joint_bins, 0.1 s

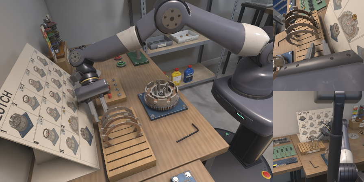R joints 19 74 34 44 97 -110, 662 -40 939, -8 76 -64, 99 0 -13, 27. Torso joints 525. Base. Camera 635 364 1344, -20 -76 -63, -95 31 -8

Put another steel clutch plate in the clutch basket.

126 128 130 129 126 129 50 128 128 128 128
